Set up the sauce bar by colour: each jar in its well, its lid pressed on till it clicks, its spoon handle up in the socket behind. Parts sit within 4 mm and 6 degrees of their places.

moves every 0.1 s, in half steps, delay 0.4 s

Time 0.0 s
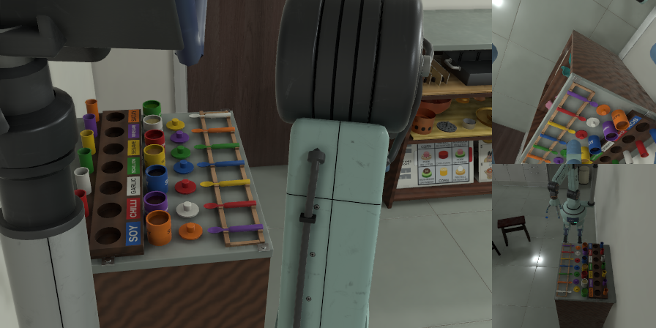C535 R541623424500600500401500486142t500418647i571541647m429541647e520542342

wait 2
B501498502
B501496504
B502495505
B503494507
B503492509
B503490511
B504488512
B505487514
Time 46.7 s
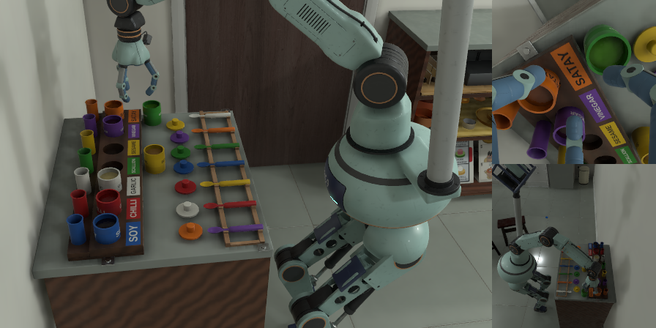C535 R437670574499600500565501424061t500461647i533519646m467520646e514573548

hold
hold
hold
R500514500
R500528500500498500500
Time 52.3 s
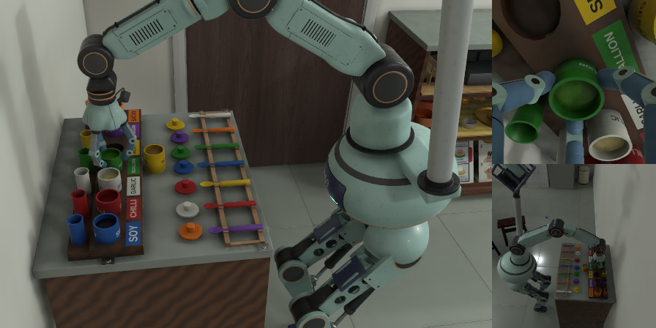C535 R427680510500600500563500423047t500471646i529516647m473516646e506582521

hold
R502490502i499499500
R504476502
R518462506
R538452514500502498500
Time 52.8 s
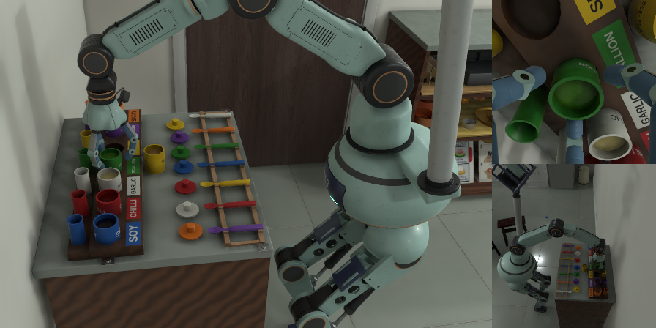C535 R427680510499600500563500423062t500461646i534520647m467520646e506582521

R564458523
R586476529
R588498529500502500500
R574520525
R548528518
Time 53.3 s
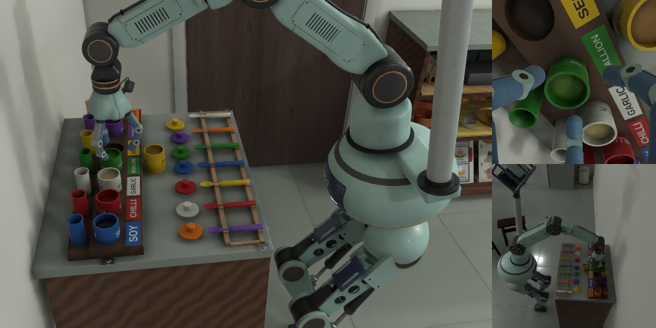C535 R435670513500600500563500422061t500461646i534519647m467520646e514572523

R522522508
R506512502
hold
hold
R498514500
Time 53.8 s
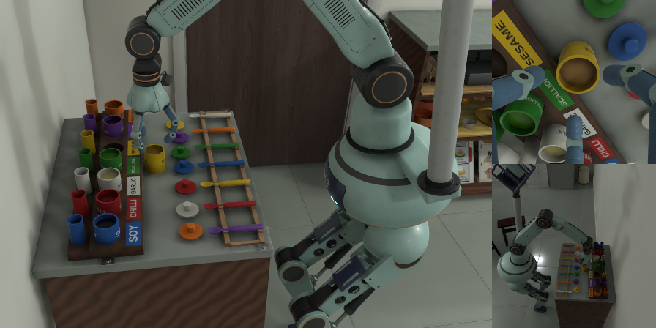C535 R451673519499600500562500421061t500461646i534519647m467520646e524562525

R498528500
R498534500
R500528498t500505500i494497500m505497500
R500520498t500511500i489494500m510494500
R500512500t500511500m510494500
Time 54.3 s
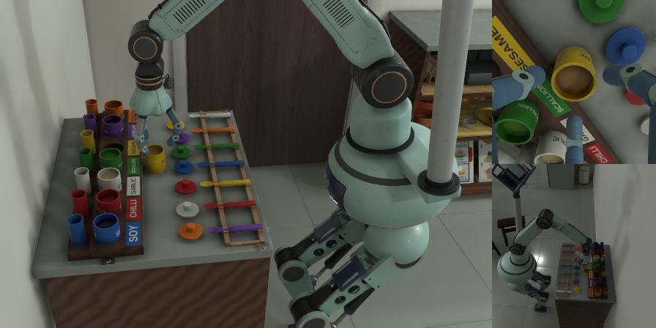C535 R452676519500600500562500422061t500461646i534519647m467520646e522564525

R500506502t500503500i495497499m505497499
Rt500511495i484490492m515491493
R500504500t500522490i471482483m528483484
Rt500529485i465479476m535480477
Rt500528486i466480477m534481478
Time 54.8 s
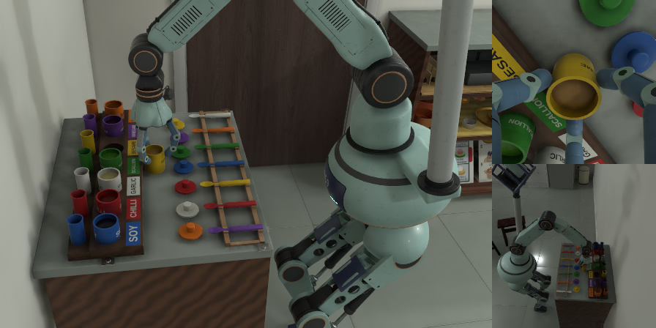C535 R452682519500600500562500422046t500469647i527516647m473516647e520566525

Rt500527487i466480478
R500498500
R500484500
R498464502
R490438504
R480420508
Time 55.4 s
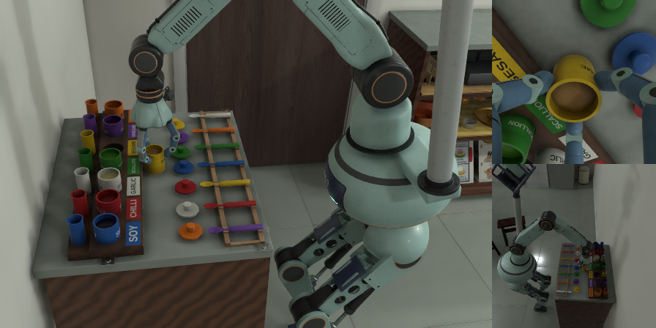C535 R452682519500600500562500422042t500471645i525514646m475515645e520566525

R464426514500498500500
R446446521
R426478529
R416508533
R418532533
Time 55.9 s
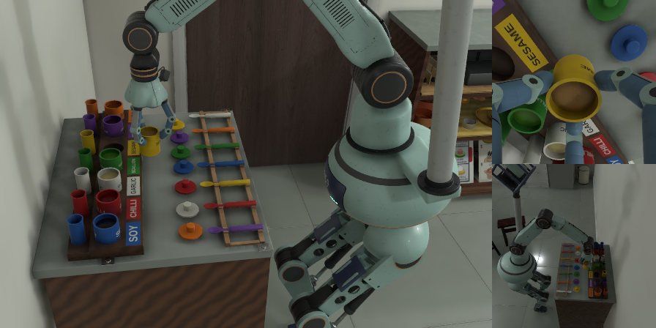C535 R446665521499600500563500422042t500471645i525514646m475515645e524562526

R430544529
R458536516
R482522508
R494508502
hold
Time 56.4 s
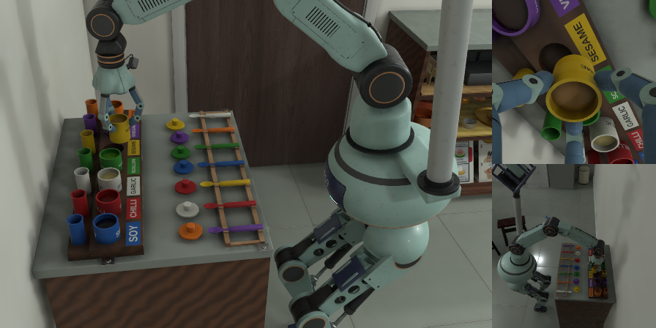C535 R426670529500600500563499422042t500471645i525514646m475515645e509578529

hold
hold
R502510500
R504520502502500502500
R502524502
R500522500
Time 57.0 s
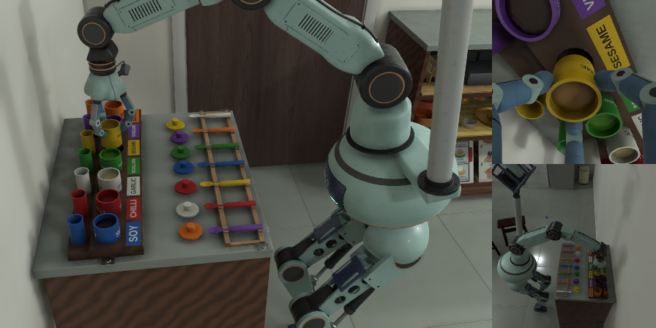C535 R424672530500600500563500422042t500471645i525514646m475515645e507581530

R500522500
R500520500
R500514500
R500510500
hold
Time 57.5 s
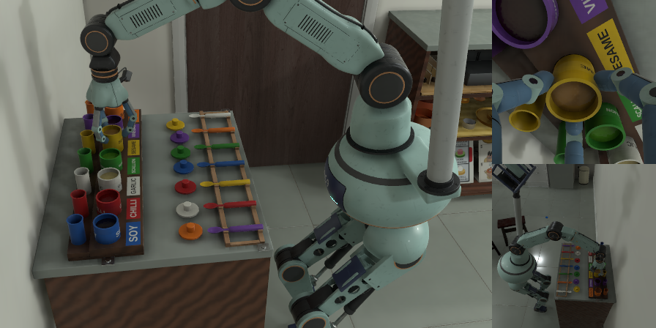C535 R425677530499600501563501422042t500471645i525514646m475515645e506582529

hold
Rt500521492i473484486m527485486
R500500500t500507498i490494497m510494497
Rt500499500i501500500m499500500
R500500500t500497500i502502500m498502500
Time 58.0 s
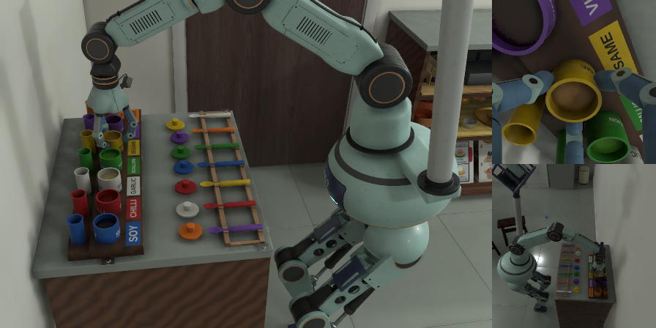C535 R425680530499600501563501422042t500471645i525514646m475515645e505583529

Rt500496500i504502500m496503500
Rt500493500i506504500m494504500
Rt500494501i506504501
Rm496502501
R500494500t500499501
R502484500
R508472500500502500500
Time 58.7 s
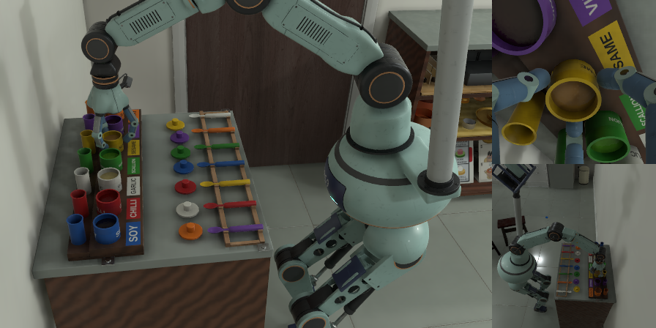C535 R425680530499600501563501422058t500463646i532518646m468519646e505583529

R522464502500506498500
R542464506500510498500t500510500i491495500m508495500
R564474507500518500500t500512500i489494500m511494500
R580490509500522500500t500513500i489493500m511494500
R588506509500524500500t500503499i496497499m504498499
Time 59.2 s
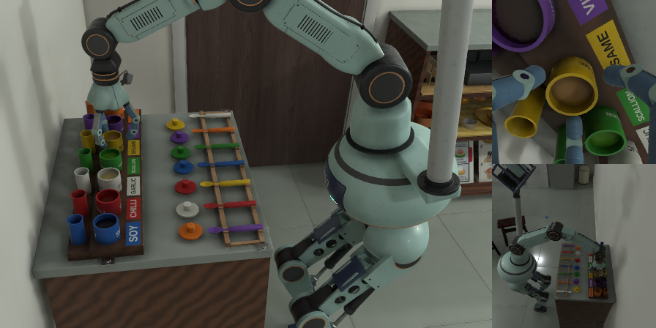C535 R427675530499600501561501421061t500462647i534520647m466520647e508579529

R588518509500524500500t500512496i485491494m515491494
R586526509498524498500t500503499i496498499m503498499
R582532509498524498500t500513495i484491493m515491493
R574536509500520498500t500497502i504502503m497502503
R562536507500516498500t500504499i494496498m506496498
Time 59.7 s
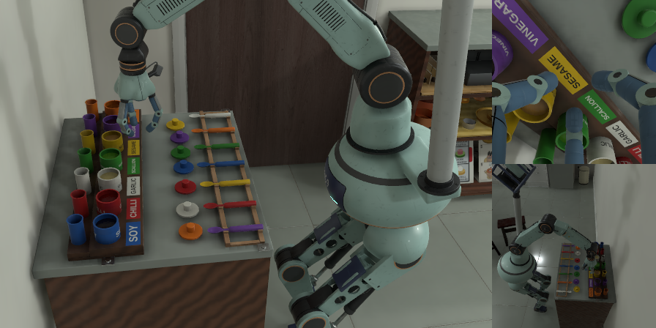C535 R448674533498600501544501410034t500475646i521512646m478513646e522564530

R536526506500510498500t500494503i508505504m493504504
R514514502t500496502
hold
Ri503502501
hold
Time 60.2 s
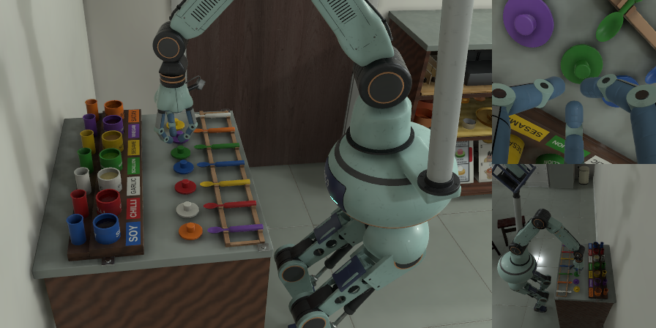C535 R465682535499600500528500404017t500482645i514508644m486508644e528559531

hold
R500510500
R500520500500502502500
R500524500
R500522500t500505500i496498500m504498500
R498516500
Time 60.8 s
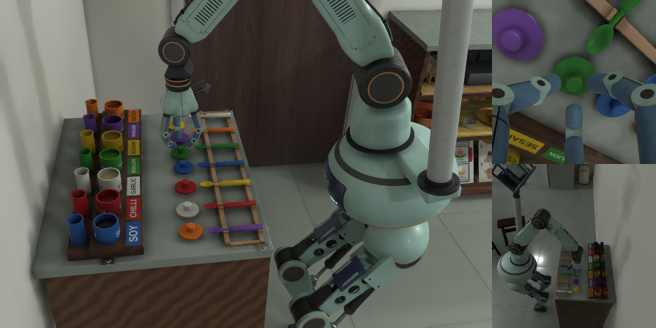C535 R466684535500600500528500404029t500477647i520511646m481511646e527559531

R500508500t500505500i496497500m504498500
R500504500t500505500i496497500m504497500
Rt500505500i496497500m504498500
R500504498t500505500i496497500m504497500
Rt500505500i498499500m502499500
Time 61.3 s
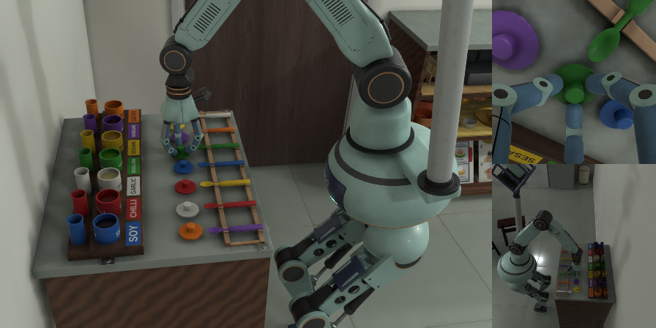C535 R466689535499600500527500404022t500482647i516510646m484510646e524561531

Rt500506497i492496496m507496496
Rt500517490i478488486m521488486
R500504500t500526482i468481473m532481473
R498494498t500528480i466480470m534481470
R494480496t500527482
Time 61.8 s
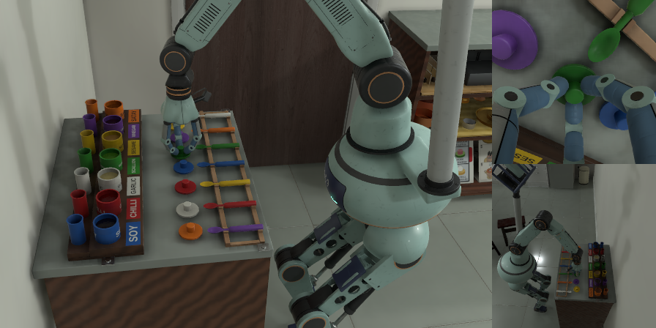C535 R466688535499600500527501404014t500486647i514508647m487508647e525561531

R480460488m533481471
R464446476
R446446465
R432452459
R426460455500502498500
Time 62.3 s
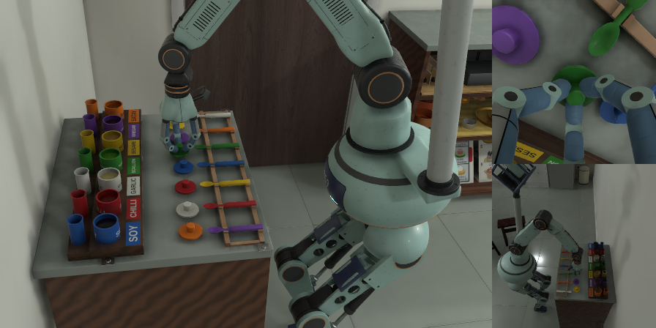C535 R464684533499600500527500404011t500488645i512507646m488507645e526560530

R423466451
R423474451
R421478451500502502500
R426486455
R434494459
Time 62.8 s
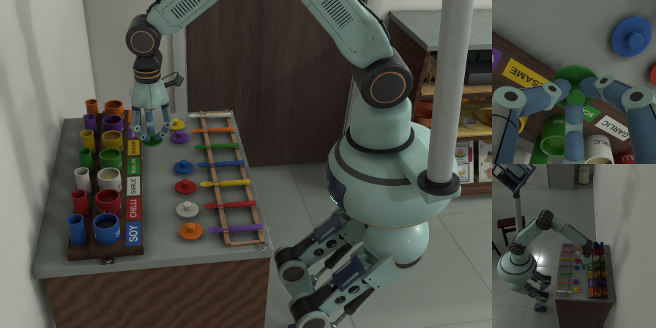C535 R444671521500600500527500404011t500488645i512507646m488507645e521565526

R456500472
R480504488
hold
R500502500
hold
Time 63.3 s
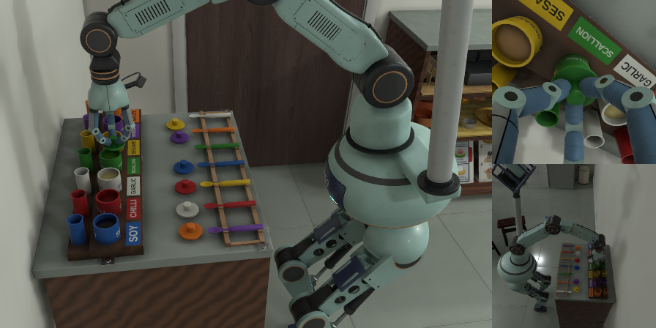C535 R428668511500600501526501403011t500488645i512507646m488507645e510577521

hold
R500510500
R500520500
R500524500
R500520502
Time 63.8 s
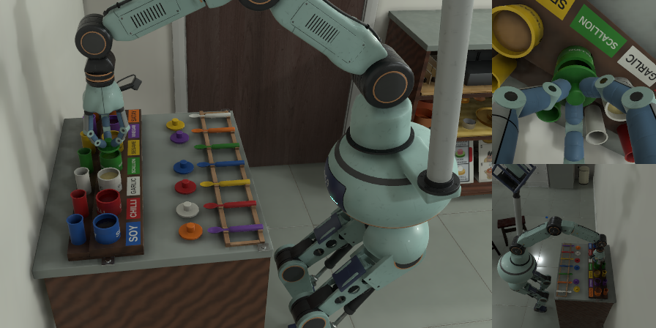C535 R427669510499600500526500403011t500488645i512507646m488507645e509578521

R500520502t500526483i466481471m534482472
R500520500
R500524500
R500530500
R500534500t500526482i467481472m533481472
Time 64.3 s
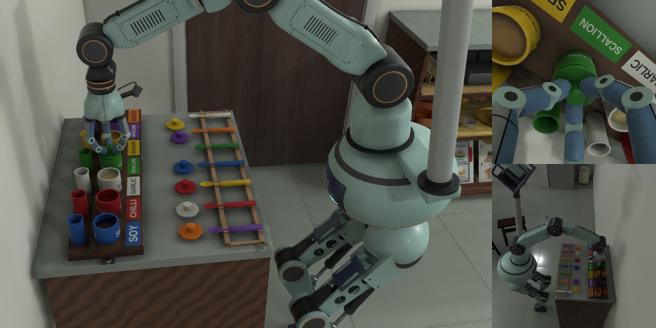C535 R427674511499600500526500403011t500488645i512507645m488507645e508580521

hold
R500522500
R500508500
R500494500
R500482500
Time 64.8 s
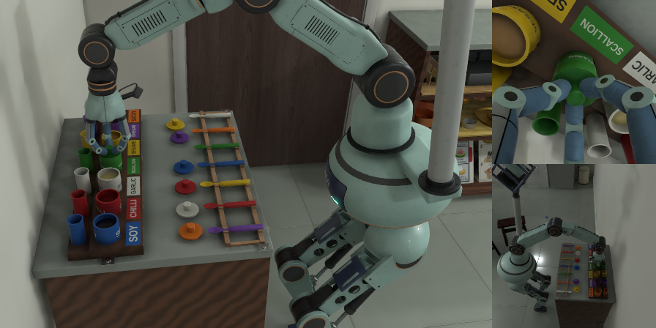C535 R427674511498600500526500403011t500488645i512507645m488507645e508580521

R500482500
hold
hold
hold
R500506500
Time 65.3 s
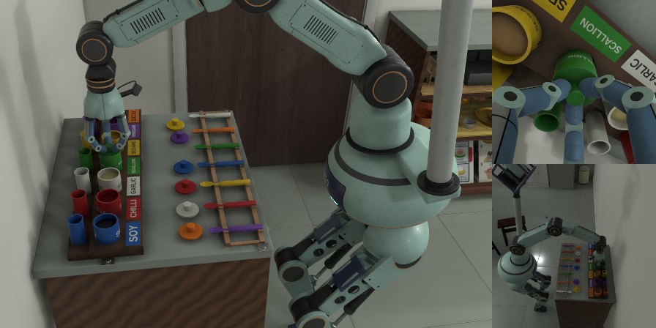C535 R427672511499600500526500403011t500488645i512507645m488507645e509579521

R500512500
R500512500
R500508500t500521488i474485481m526485481
Rt500507497i490494495m510494495
R500500500t500499500i501500500m499500500
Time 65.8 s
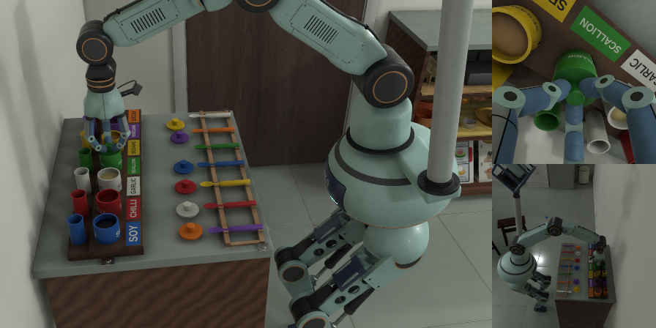C535 R427673511499600500526500403011t500488645i512507645m488507645e508580521

Rt500497500i502502500m498502500
Rt500495500i504502500m496502500
Rt500492500i506504500m494504500
Rt500491501i507504501m493504501
Rt500491501i507504501m493504501
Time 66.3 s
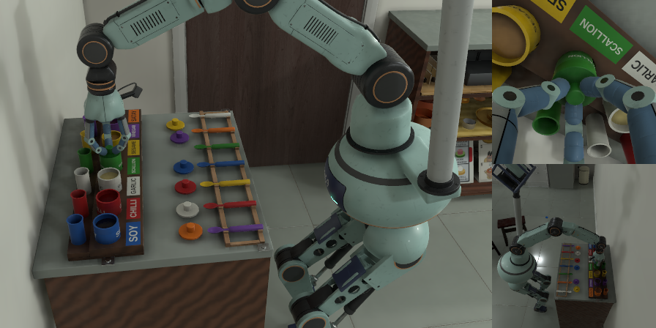C535 R427674511499600500526500403016t500485646i514508646m486508646e508580521

R500498500t500493501i506503501m494503501
R502490500t500498500i505503501m495503501
R506478500500502500500t500502500i501500501m499501501
R518468504500504500500i498499500m502499500
R534468508500508500500i497498500
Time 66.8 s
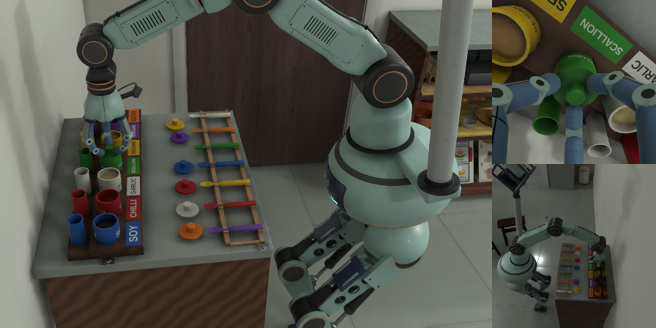C535 R427674511499600500526500403035t500474647i522513646m478512646e508580521

R558480511500514500500t500501500
R580496515500518500500i498499500
R588514517500520498500m501499500
R588528517500520498500
R586538515500520498500
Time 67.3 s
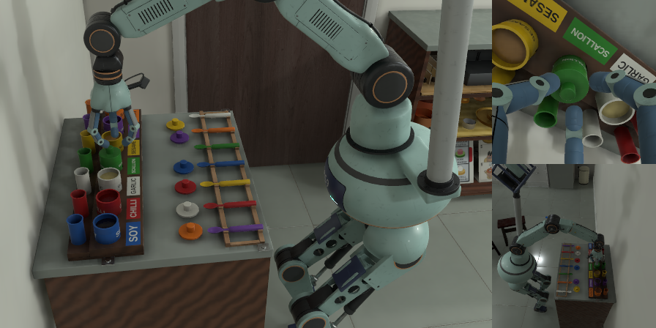C535 R437667512499600500518500402032t500477646i521512647m479512647e515571522

R586542515500520500500
R578546515500518500500
R566546513500516498500
R542534508500510498500
R518520504
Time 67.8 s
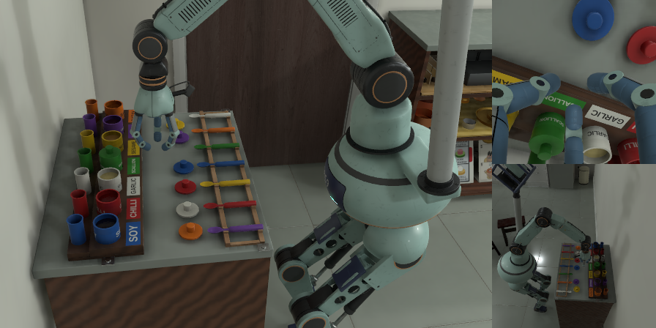C535 R461676517498600500499500400030t500477646i520511647m480511647e528559524

R506508502
hold
R500500500
hold
R500502498
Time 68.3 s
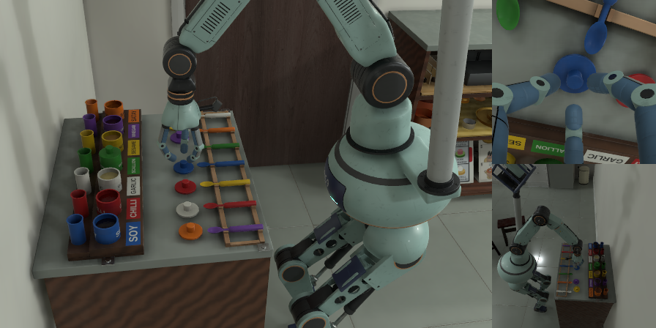C535 R469683519499600500492500400030t500477646i520511647m480511647e529558524

R500512498
R500520500500502500500
R500524500
R500522500t500505500i496498500m504498500
R500516500
R500508500t500505500i496497500m504498500
R500504500t500505500i496497500m504498500
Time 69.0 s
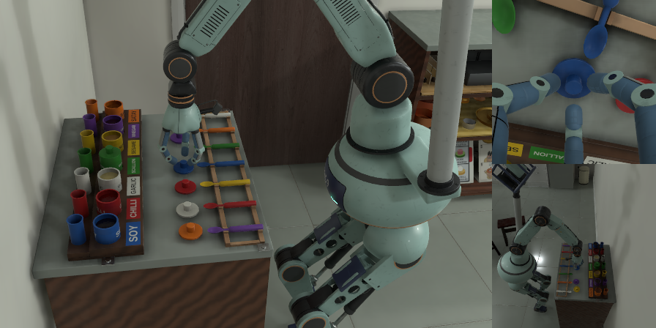C535 R469686518499600500492500400030t500477646i520511647m480511647e527559524

Rt500505500i496498500m504498500
Rt500505500i496498500m504498500
Rt500499500i496498500m504498500
Rt500501500i499500500m500499500
Rt500512494i486492492m514492492
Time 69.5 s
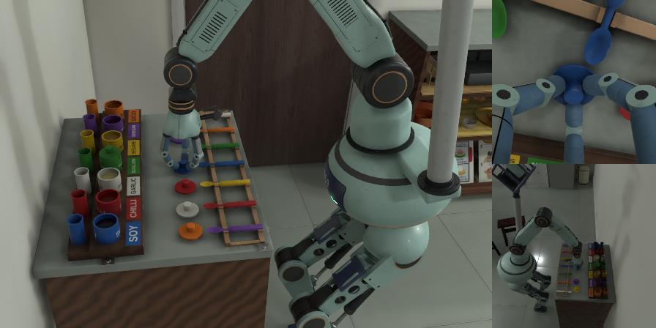C535 R469689518499600500492500400017t500484647i514508646m485509646e526560524

Rt500524487i474485481m526485481
R498498498t500530480i466480470m534481470
R496488490
R484472468
R473458444t500527482m532481472
R465456426500498500500
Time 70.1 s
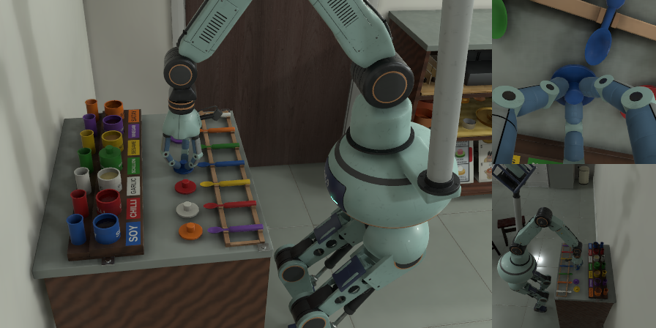C535 R469689518499600500492500400012t500487646i512507646m488507646e526560524

R459460416
R455464408
R455468408
R457472408
R455472406498498500500
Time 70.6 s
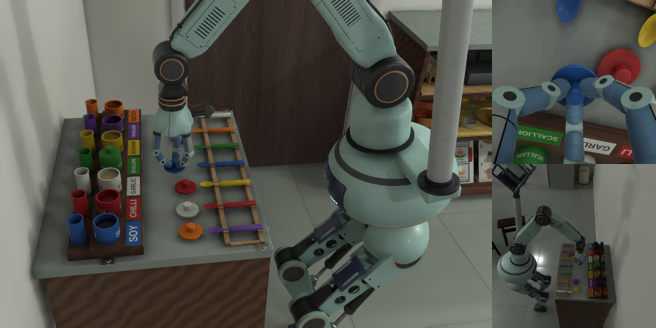C535 R463680505499600500493500400011t500487645i512507646m488507645e527560518

R455476406
R455480408
R455482404
R455486406
R457494412
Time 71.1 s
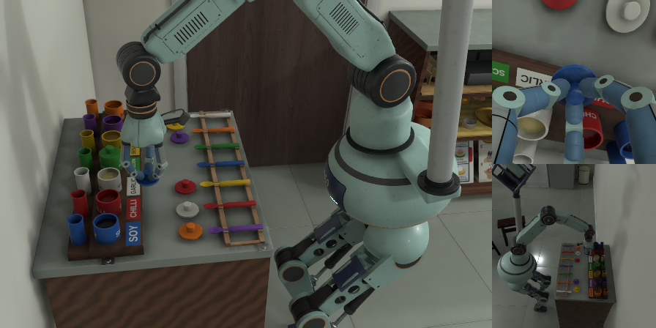C535 R451671480500600500493500400011t500487645i512507646m488507645e521569508

R463502424498498502500
R478506454
R490508480
hold
hold
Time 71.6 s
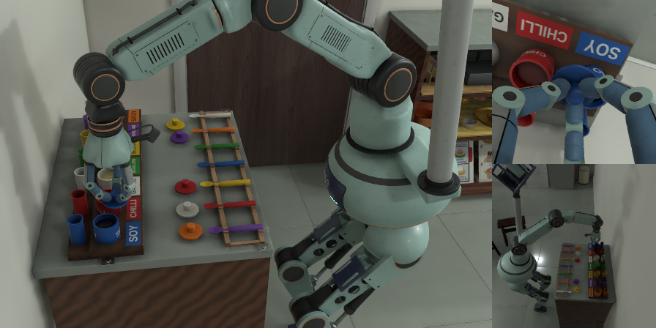C535 R439668455500600500494500400011t500487645i512507646m488507645e512586495

R500500500
hold
R500502500
R500510502
R502520502
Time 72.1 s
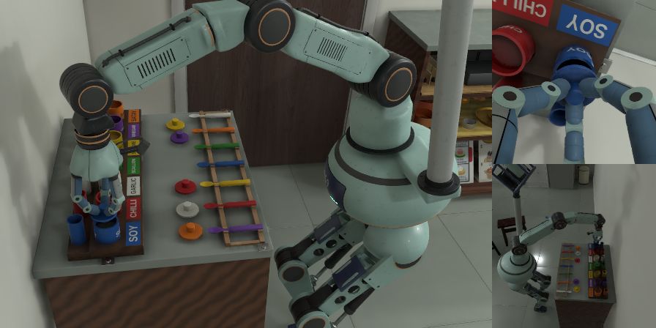C535 R437669450499600499494499400011t500487645i512507646m488507645e511589493

R502522502
R500520500
R500520500
R500520500
R500526500
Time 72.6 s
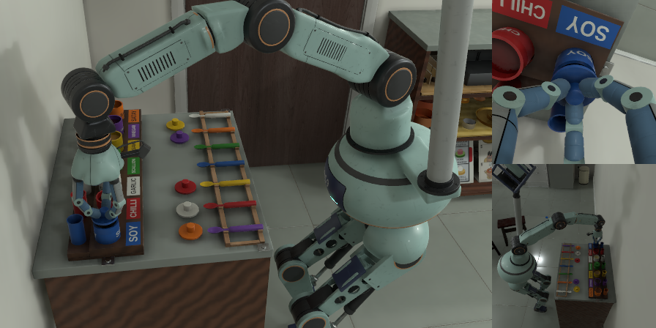C535 R437672451499600499494499400011t500487645i512507646m488507645e511589493

R500532500
R500534500
hold
R500522500
R500508500
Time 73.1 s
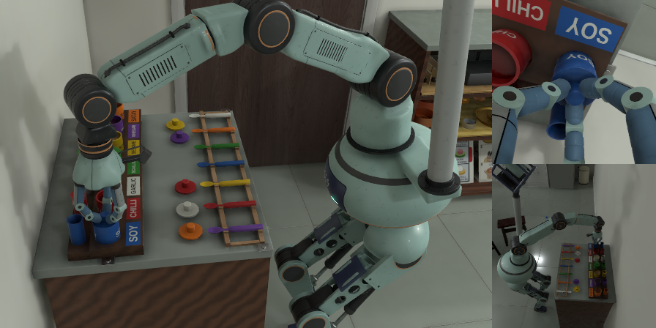C535 R437674451499600499494499400011t500488645i512507645m488507645e510590493

R500494500
R500484500
R500482500500500500500
hold
hold
hold
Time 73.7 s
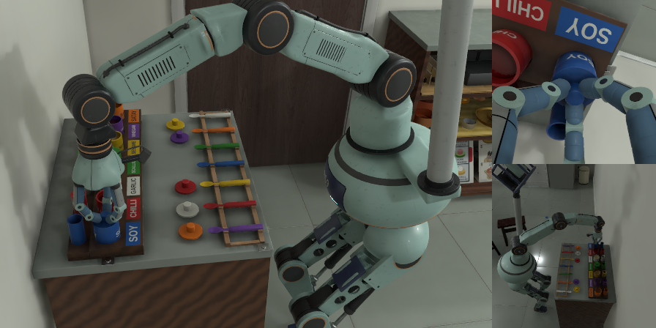C535 R437673451500600499494499400011t500487645i512507645m488507645e511590493

R500506500
R500512500
R500512500
R500510500t500521487i474484480m526485480
R500504500t500507497i490494495m510494495
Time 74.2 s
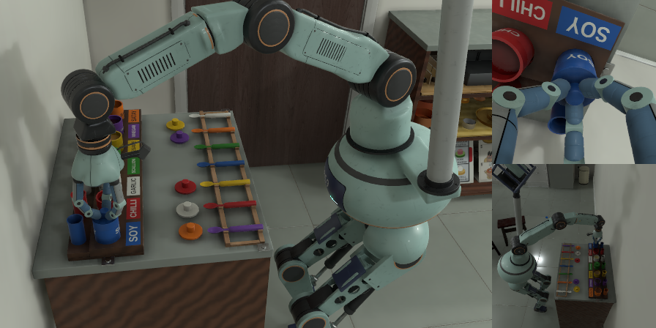C535 R437673451500600500494499400011t500487645i512507645m488507645e511590493

R500500500t500499500i501500500m499500500
Rt500497500i502501500m497501500
Rt500495500i504502500m496502500
Rt500492500i506503500m494504500
Rt500491501i507504501m493504501
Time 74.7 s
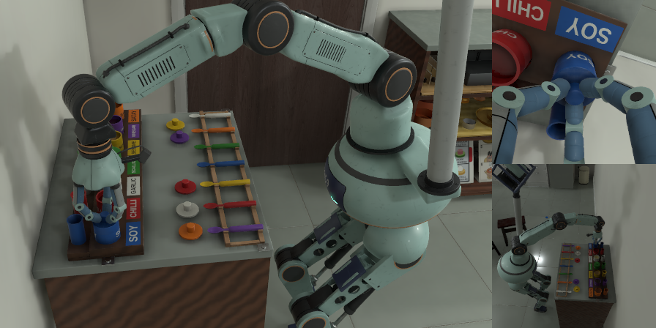C535 R437674451499600500494500400013t500486646i513508646m487507646e510590493

Rt500492501i507504501m495503501
R500500500t500494501i506503501
R502490500t500499501
R506478500t500502500m498501501
R518468504i499500500m499500500
